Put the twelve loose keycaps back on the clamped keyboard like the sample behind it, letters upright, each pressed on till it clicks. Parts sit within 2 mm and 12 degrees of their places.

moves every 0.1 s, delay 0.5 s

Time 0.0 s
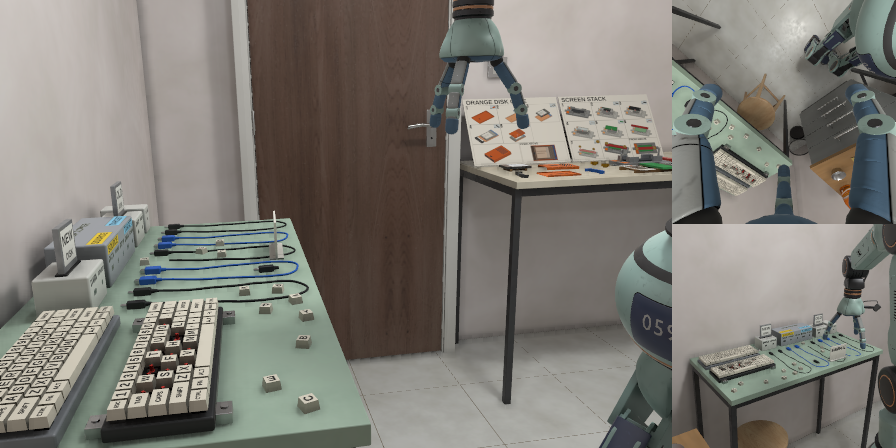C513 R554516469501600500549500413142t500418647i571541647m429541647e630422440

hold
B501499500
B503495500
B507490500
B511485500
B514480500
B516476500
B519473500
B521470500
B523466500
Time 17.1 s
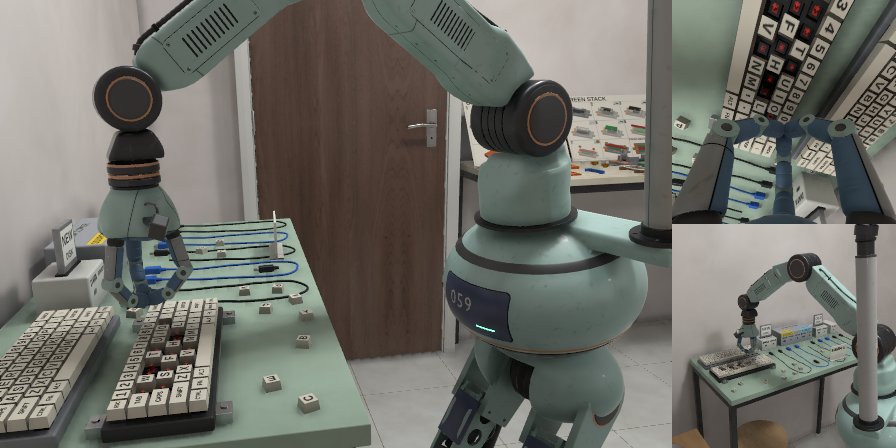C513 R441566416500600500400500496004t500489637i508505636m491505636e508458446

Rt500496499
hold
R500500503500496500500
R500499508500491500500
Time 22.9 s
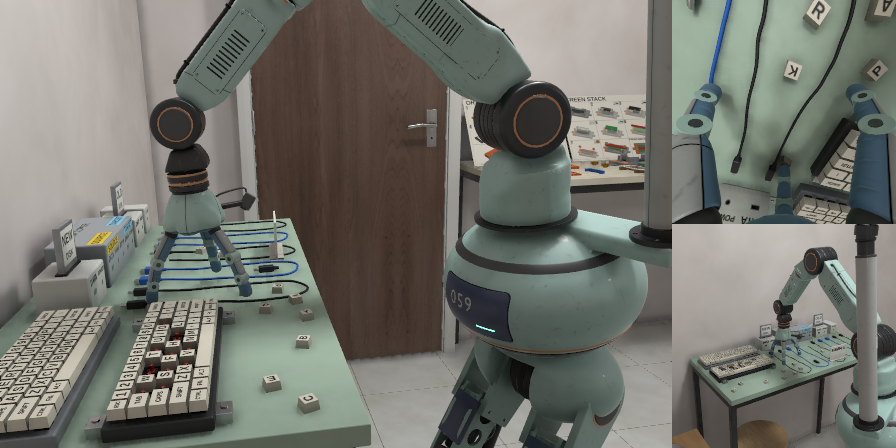C513 R449575460507600504499504400142t500418647i571541647m429541647e507453464

R495493498501513501500t500505500i490494500m510494500
R494495497501517501500t500506500i490494500m511494500
R494497496501519501500t500507500i490494500m510494500
R494498496500519502500t500508499i490494500m510494499
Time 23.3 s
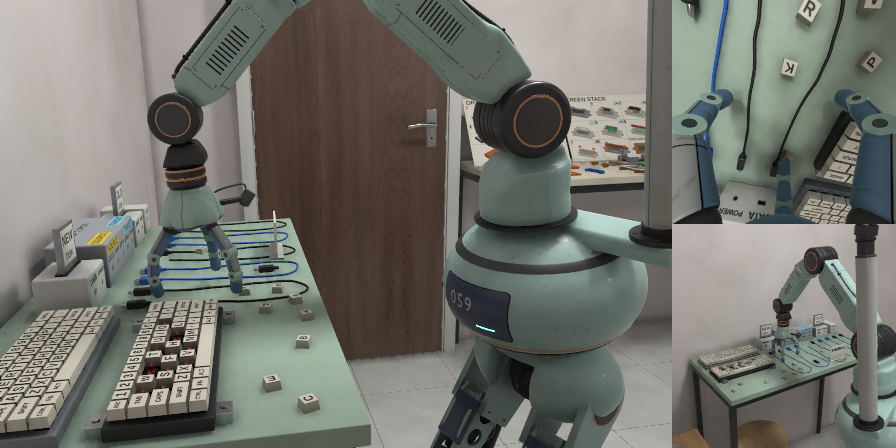C513 R448573460507600504491505401122t500430647i560535647m441534647e507452464

R494498496500520502500t500509500i490494497m510494495
R493498496501521501500t500509500i490494493m511494491
R493498495501522501500t500509500i490494489m512493488
R492499495500523501500t500509499i489494489m510494491
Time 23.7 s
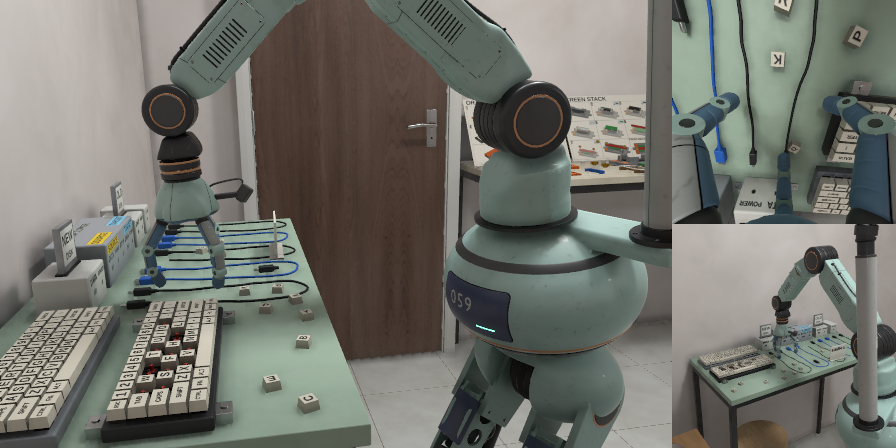C513 R446570459507600504470505405097t500438647i547528647m454527647e508452464

R493499496500523501500t500512493i490494493m509495495
R493499496500522502500t500512489i491495496m508495498
R493499495500522502500t500512488m505497499
R493499495500522501500t500511492i495497499m504498499
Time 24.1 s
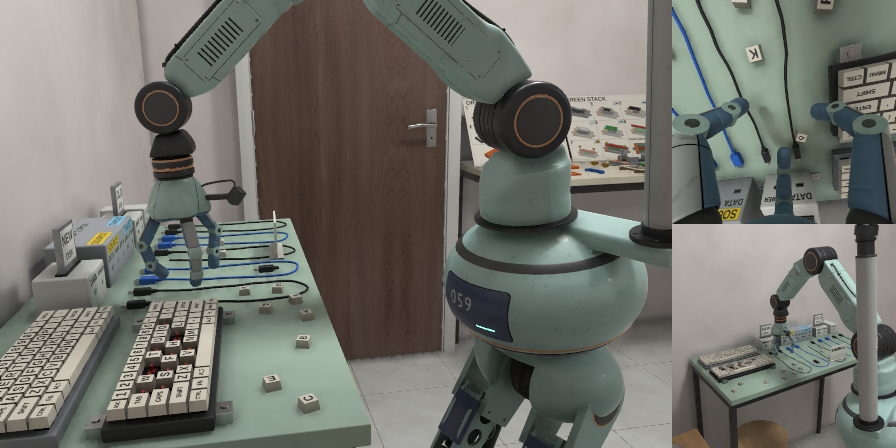C513 R443569457505600503442506418069t500449647i534520642m467519640e507452463

R493500496500522501500t500508496
R493502496500523501500t500506499m502499500
R493502496500522501500t500505500
R492503496500521501500t500505500
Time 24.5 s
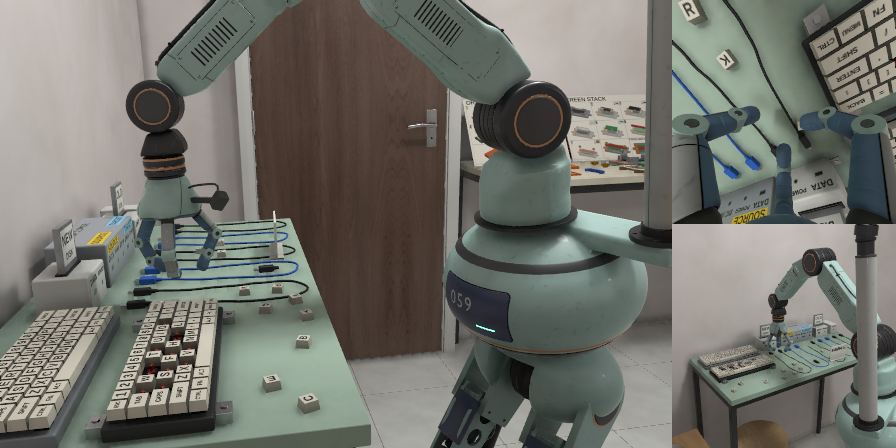C513 R440569455504600502418504442042t500464638i523513633m478512633e506454463

R493504496500521501500t500503499i499499499m501499499
R494504496500519501500t500503499i497498499m503498499
R495504497500517501500t500501499i499499499m502499499
R495505497500515501500t500502499i498499499m503499499
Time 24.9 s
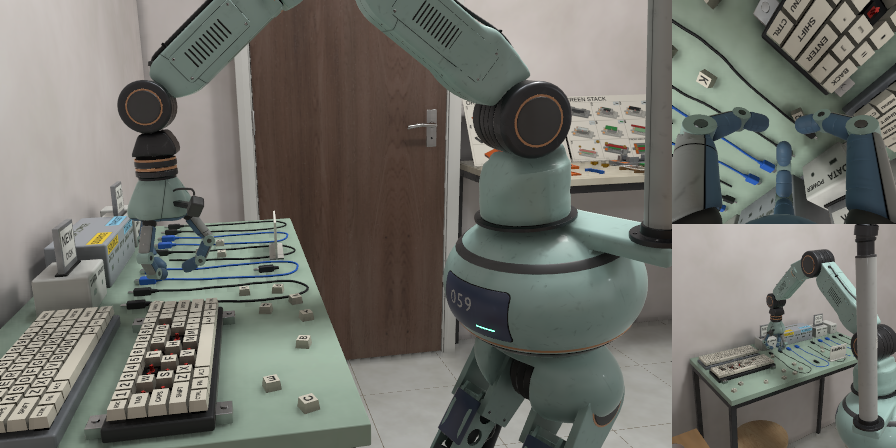C513 R437569453503600501404503473030t500474633i519511632m481511632e505455462

R495505497499514501500t500500501i501501501m498501501
R496504498499512501500
R498503499500508501500
R499502499500506500500
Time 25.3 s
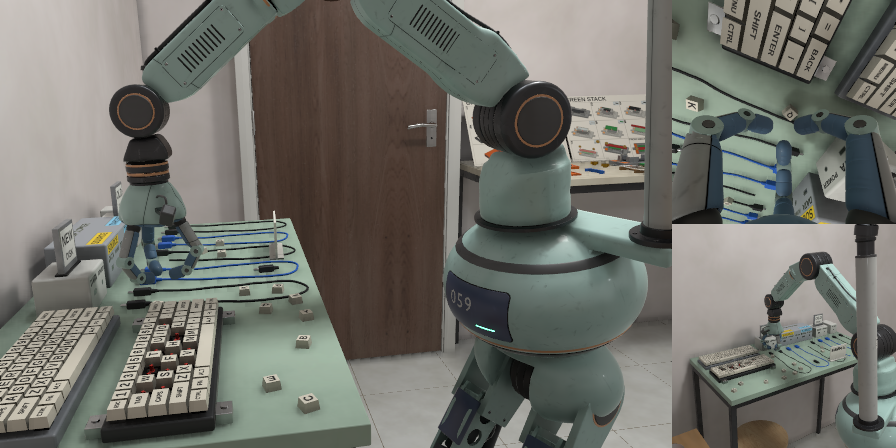C513 R434571452502600501400502502025t500479632i517510632m483510632e503458462

R499502499500505500500
R498501499500504500500
hold
hold
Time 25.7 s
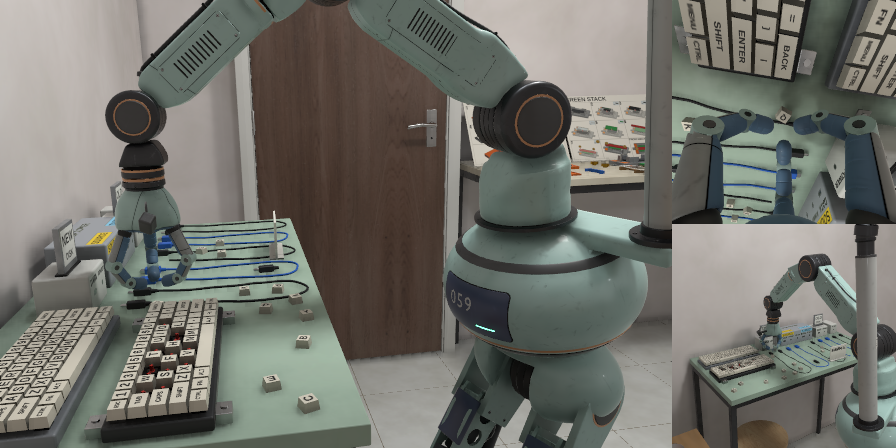C513 R432573451500600500402500522025t500479633i518510632m482510632e502460461

R500500500
hold
hold
R501507502500499500500
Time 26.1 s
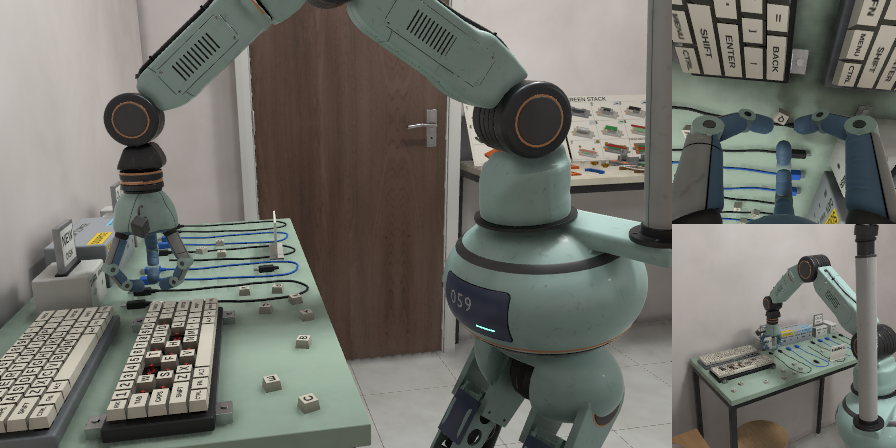C513 R431573450500600500404500528026t500479633i518510632m482510633e501460461

R501514503500497500500
R501516502
R501515501500498501500
R501511501
R500507500500500500500t500505500i496498500m504498500
R500504500
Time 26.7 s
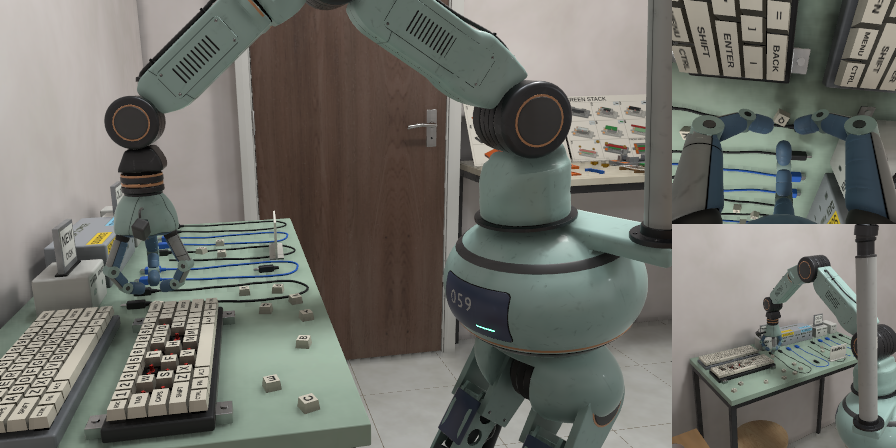C513 R432575451500600500404500527026t500479633i518510632m482510633e501461461

R500503500t500505500i496498500m504498500
Rt500504500i496497500m504498500
Rt500499500i501500500m504497500
Ri501500500m502499500
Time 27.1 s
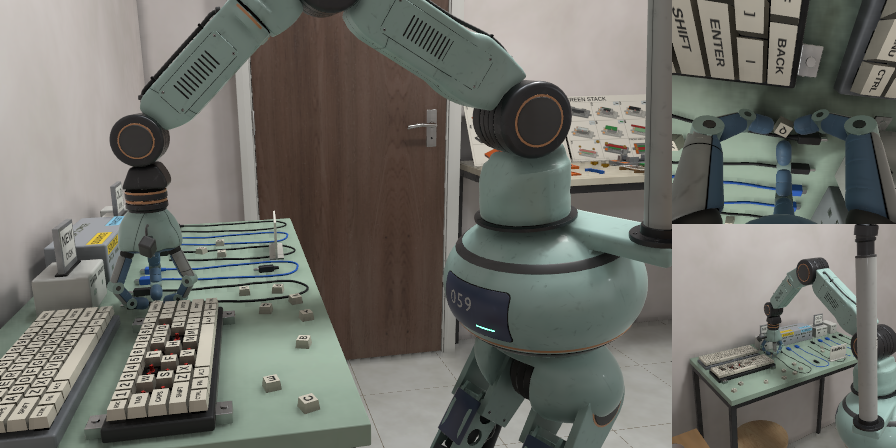C513 R432581451500600500403500525026t500479633i518510632m482510633e499463461

R500502500t500503498i496498498m503498498
Rm503498498
Ri495498498
hold
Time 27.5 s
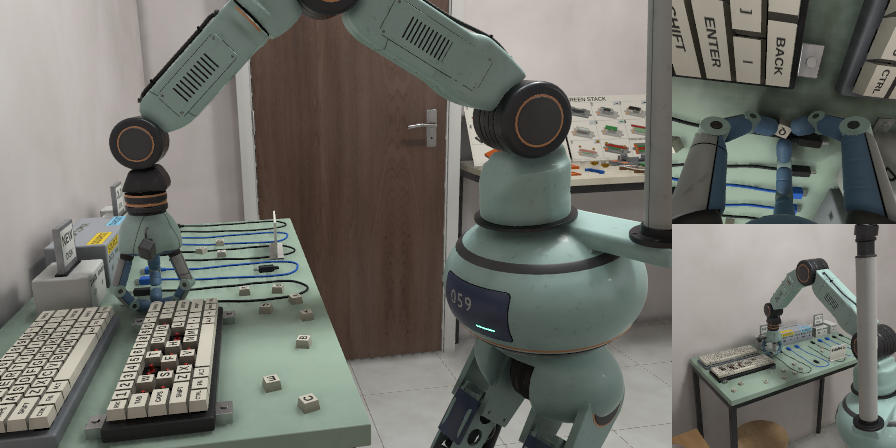C513 R432581451500600500403500525017t500484633i515508633m485509633e499464461

hold
hold
R501493499i497497498
R502483496500497500500
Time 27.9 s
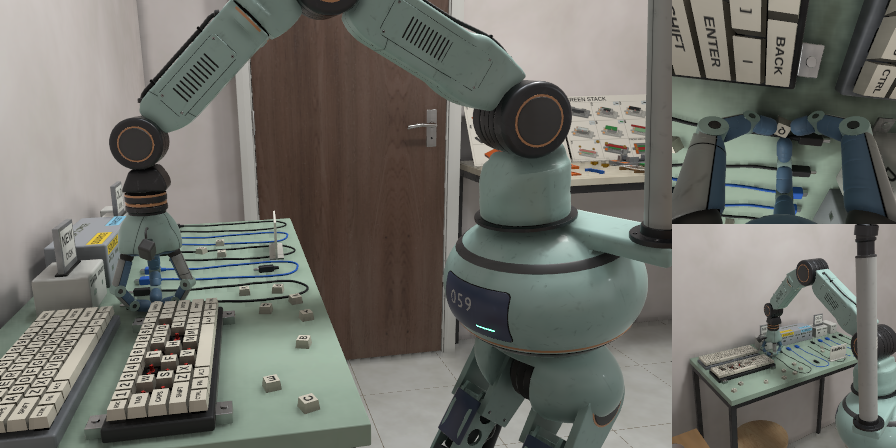C513 R432582451500600500403500525017t500483633i514509633m486508632e499464461

R505476483500487500500
R508474468500477500500
R512479456500469500500
R514486450500464500500t500501500i499499500
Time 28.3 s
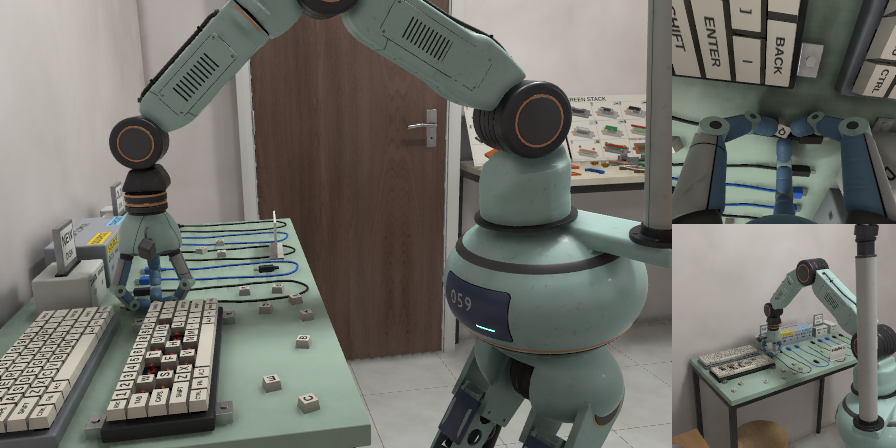C513 R432581451500600500403500525015t500484633i514509633m488507631e499464461

R512493458500469500500t500504501i497499502m503498502
R505497479500484500500
Rt500504501i497498501m503498501
Rt500505500i496497500m505497500
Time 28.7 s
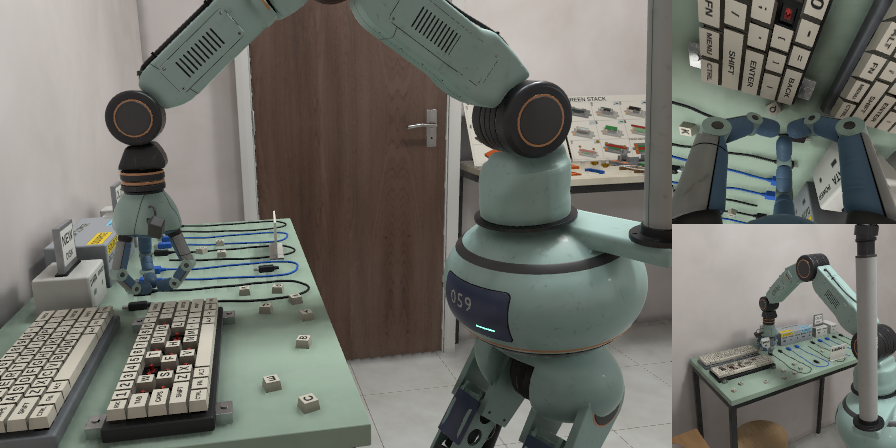C513 R434571442500600500400500501010t500486632i511506631m489507631e503459458

Rt500505500i496497500m505497500
R500500500500500500500t500503500i498499500m502499500
Rt500500499i500500499m499500499
Rt500493499i505503499m494503499
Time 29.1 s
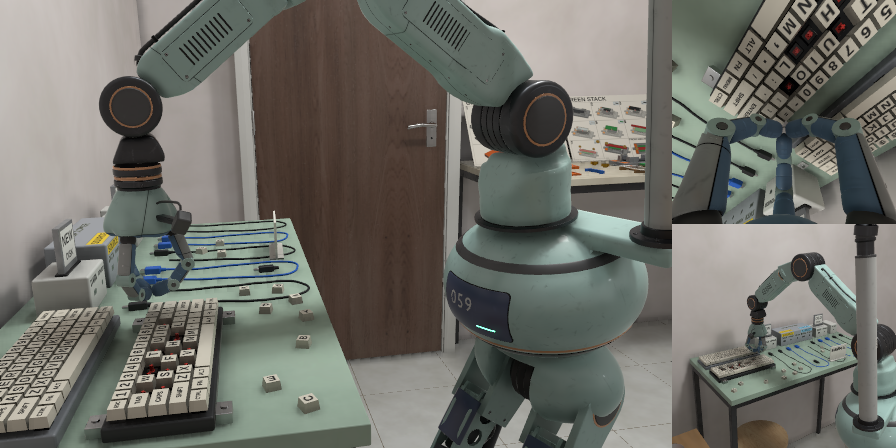C513 R438569428500600501406500467004t500490633i509505633m491505633e506458451

Rt500488500i510506499m490506499
Rt500488499i510506499m490506499
hold
Ri504502500
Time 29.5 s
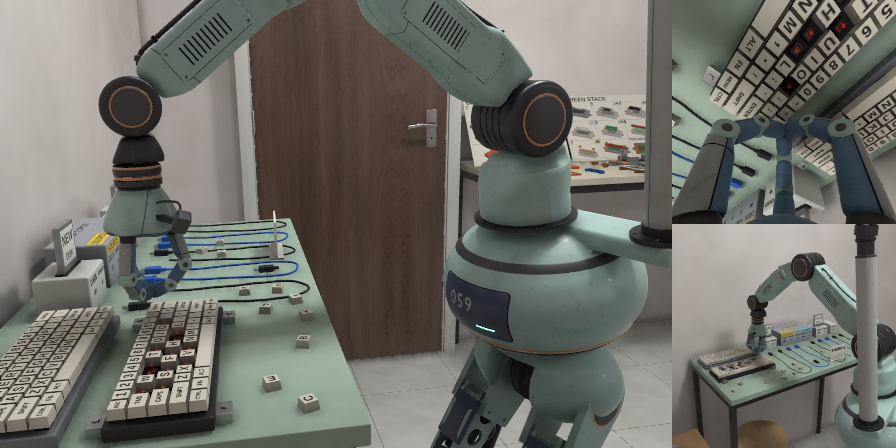C513 R437569428500600500406500467000t500492634i507504634m493504634e506458451

Rt500497500i504502500m496502500
Rt500488502i513508504m487507504
Rt500484509i519511512m481511512
Rt500469513i526515512m474515512
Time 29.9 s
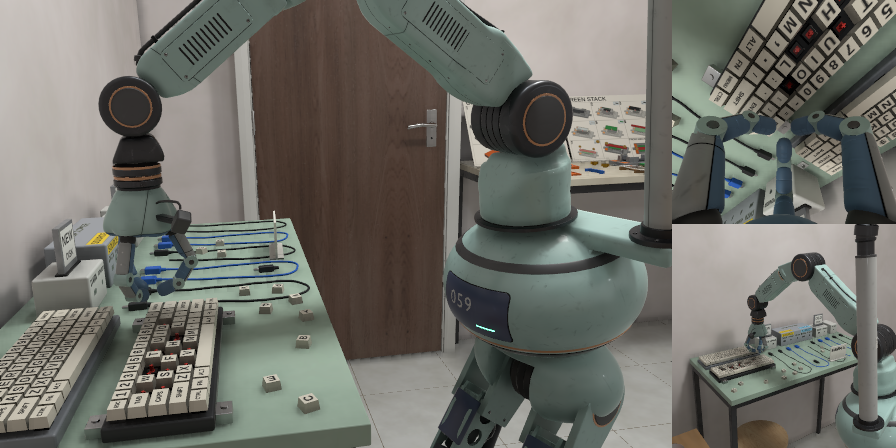C513 R437569428500600500406500467022t500481633i516509632m484509633e506458451

Rt500466511i532518509m468518509
Rt500461505i532518504m468518504
Rt500472501i524514501m476514501
Rt500483499i514508499m486508499
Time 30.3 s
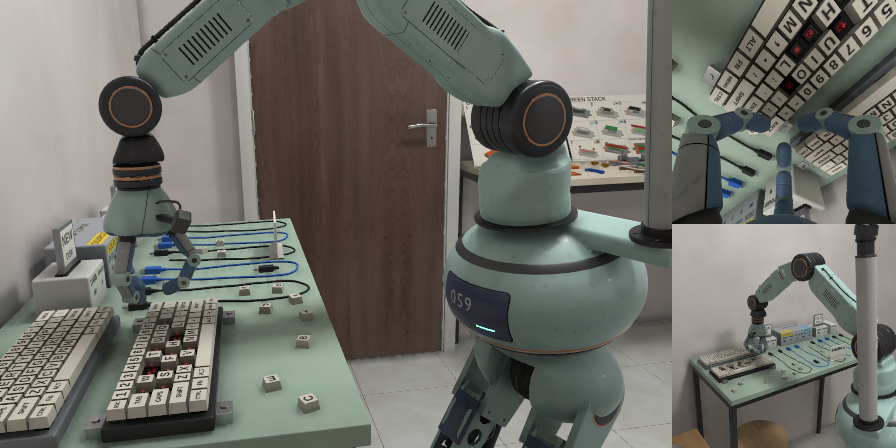C513 R437569428500600500406500467040t500472634i525514635m475514635e506458451

Rt500493499
Rt500497500
Rt500499500
R503499503500496500500
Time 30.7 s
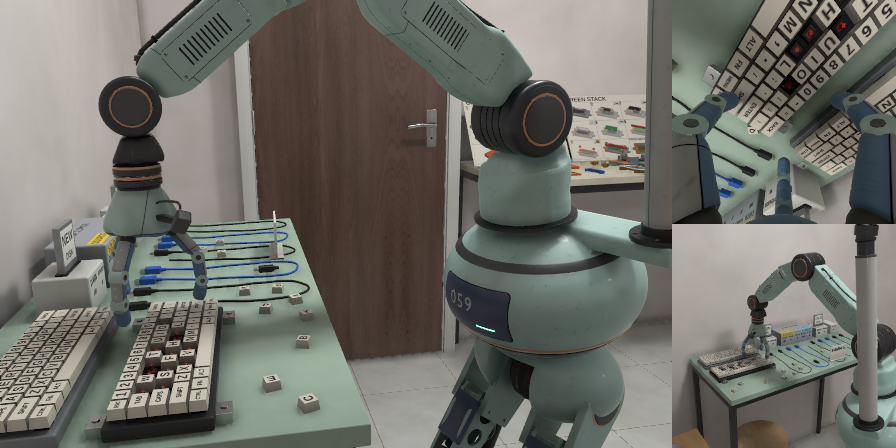C513 R437569428500600500406500467127t500429648i562536648m438536648e506458451

R507498507500490500500
R514498515500480500500
R521498523500469500500
R526500529500462500500
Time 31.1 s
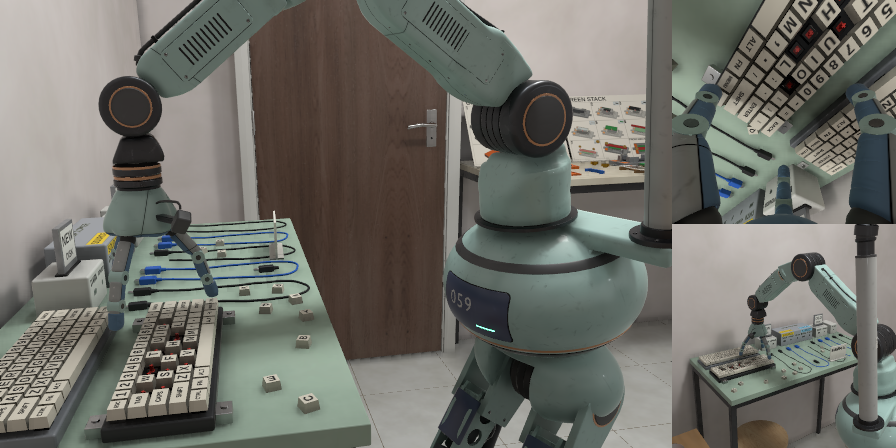C513 R437569428500600500406500467142t500417647i571541646m429541646e506458451

R529502531500458500500
R527506530501460500500
R523508526501465500500
R517508519501474500500
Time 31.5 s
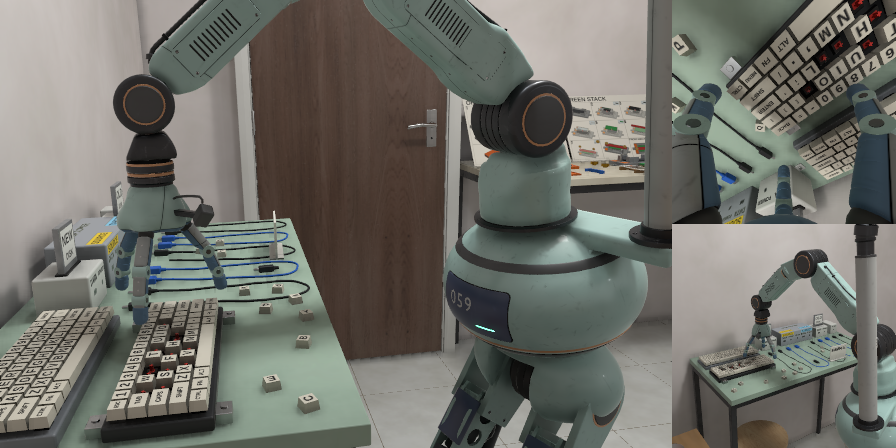C513 R442568433500600500415500447142t500418646i571541646m429541646e508455453

R511506512500483500500
R506504507500490500500
hold
hold
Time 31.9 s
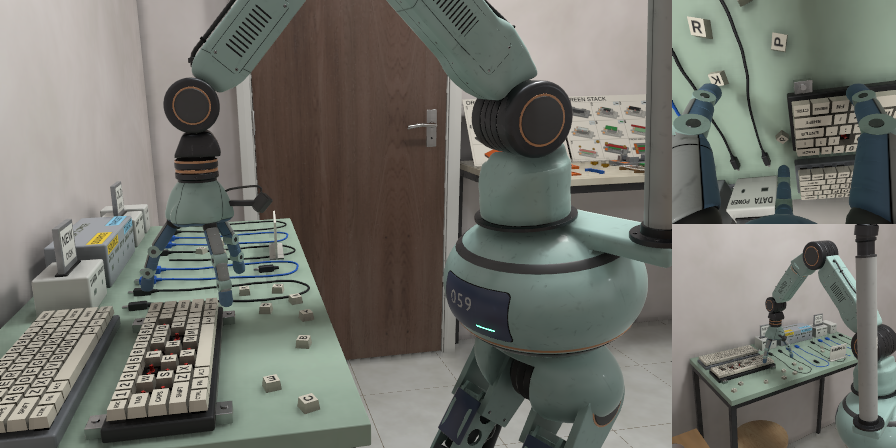C513 R454570445499600500459500409142t500418646i571541646m429541646e514447458

R500500500
hold
hold
R501504500
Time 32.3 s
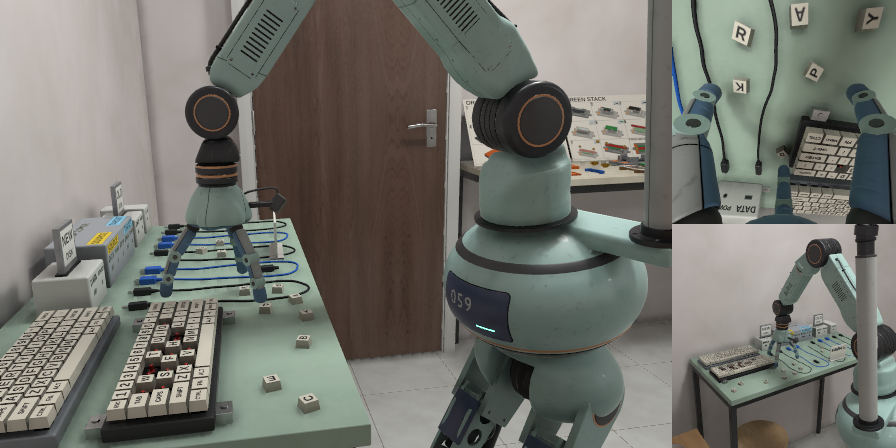C513 R458572450499600499481499402142t500418646i571541646m429541646e516445461

R502508501501500499500
R502510501
R500508500500500500500
R500506500
R500504500
hold
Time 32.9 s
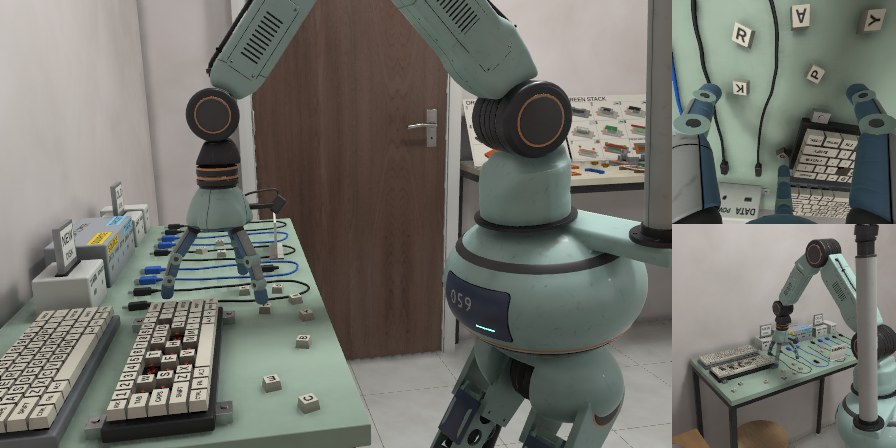C513 R459573450500600500481500402142t500418646i571541646m429541646e516445461

hold
R500500500
hold
hold
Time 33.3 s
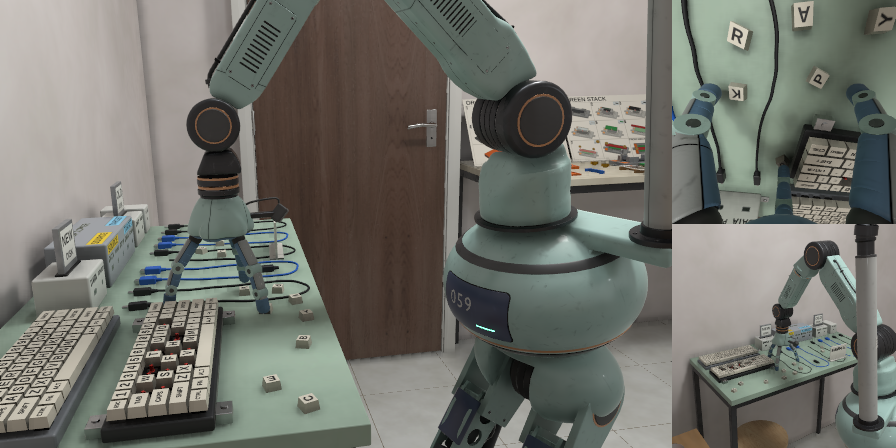C513 R459576450500600500481500402142t500418646i571541646m429541646e514447460

hold
R500501500
hold
R500501500
R499501501
R498501502
R496501504
R494501506
R492501508
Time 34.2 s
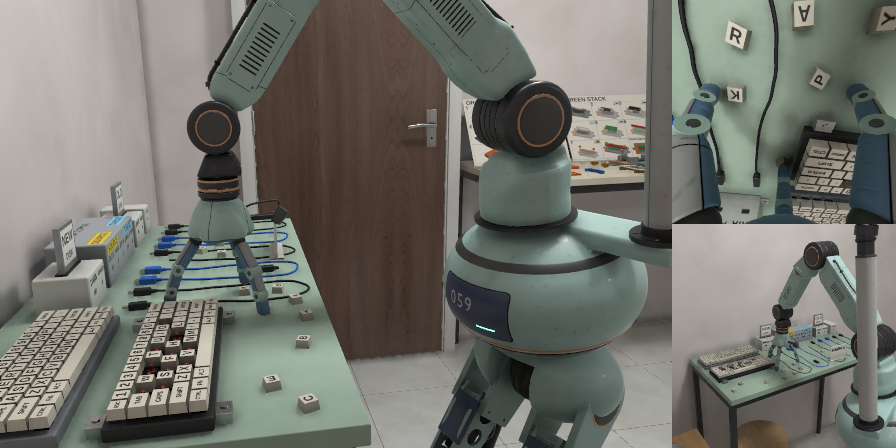C513 R459577450500600500481500402142t500418646i571541646m429541646e513447460

R491501508m501500501
R492501508
R494501507
R495501505
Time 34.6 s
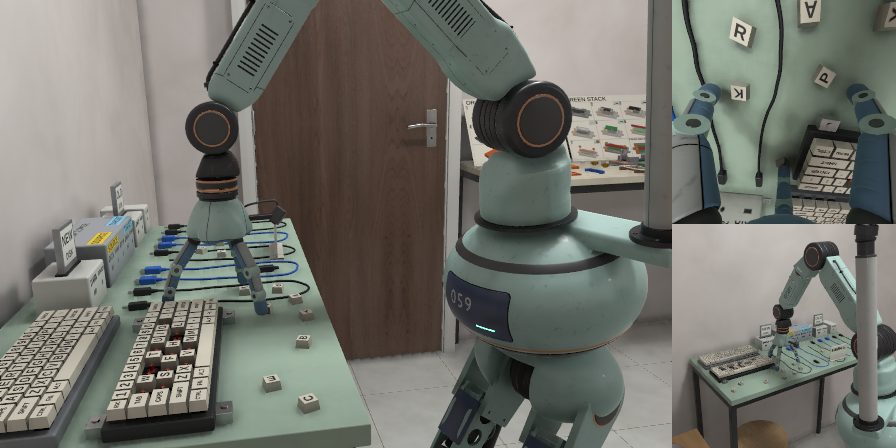C513 R458577451500600500481500402142t500418646i571541646m428541646e513447460

R496501503m502498501
hold
Rm503497501
hold
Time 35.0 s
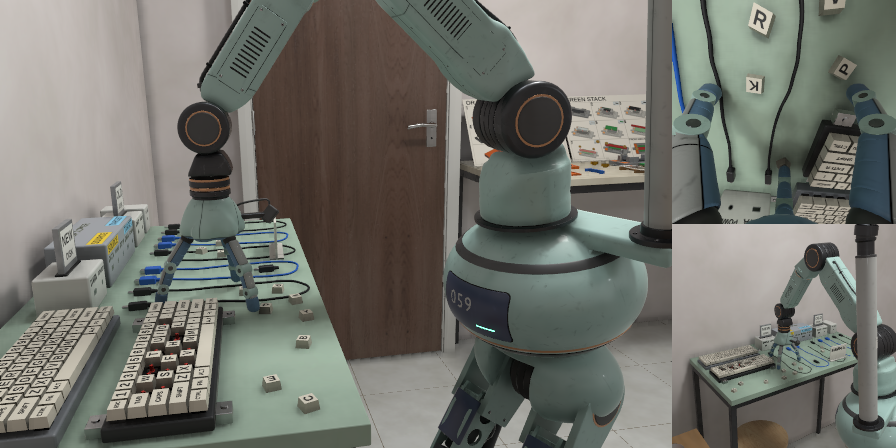C513 R454577455500600500481500402142t500418646i571541646m428542646e511449462

hold
R499493500500503499500t500512500i489494500m511493500
R498485499500505499500
R498482499500506499500t500511500i490494500m509495500
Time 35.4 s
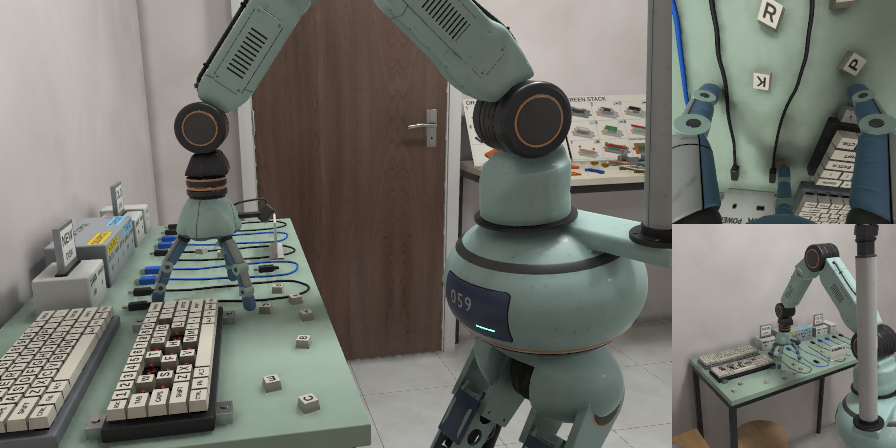C513 R453577456500600500481500402142t500418646i571541646m428542646e510449463

R497483499500506500500t500507500i490494500m509495500
R495485498500509500500t500506500i490494500m510495500
R494488498500512500500t500505500i490494500m510495500
R494493498500514500500t500506500i490494500m509495500
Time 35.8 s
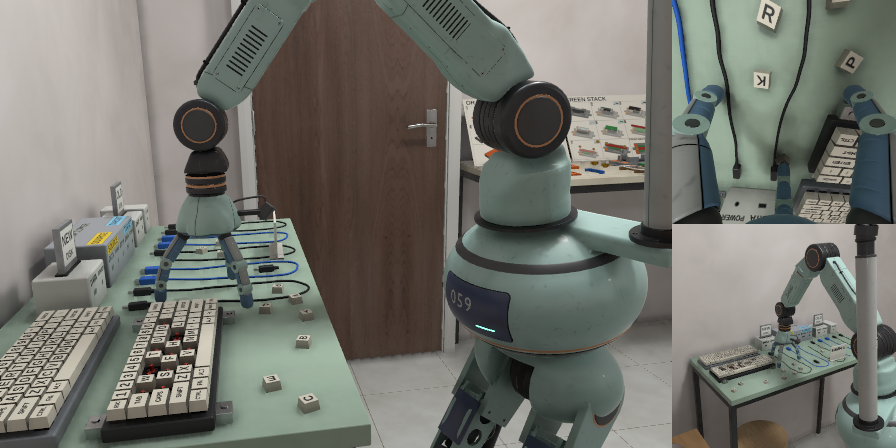C513 R453575456500600500478500402134t500424647i565538647m436537647e511449463

R493496498500515500500t500507500i490494500m510494500
R493497497500517499500t500508500i490494500m510494500
R492498497500518499500t500509500i490494496m510494498
R491498497500518500500t500509500i490494492m510494493
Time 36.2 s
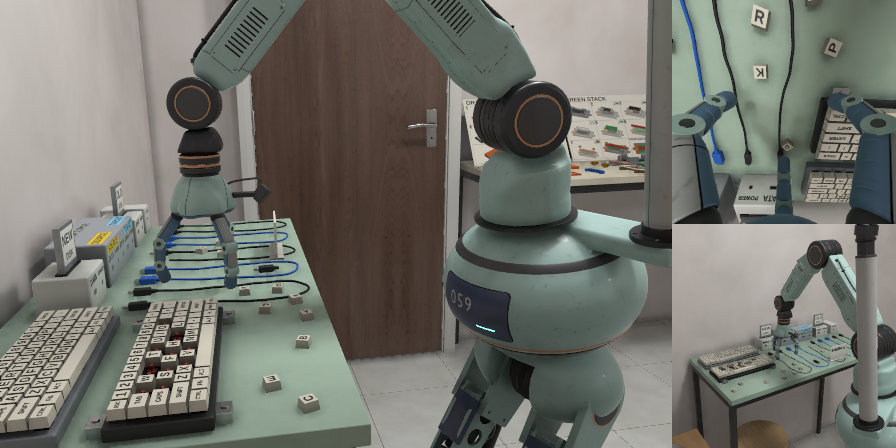C513 R451568455500600500467500406109t500435647i553530647m447531647e514446463

R491497497500519500500t500509500i488493487m510494489
R491497496500520500500t500509499i490494490m510494488
R491498496500520500500t500511493i491495494m509495492
R491499497500519500500t500512489i491495498m509495496
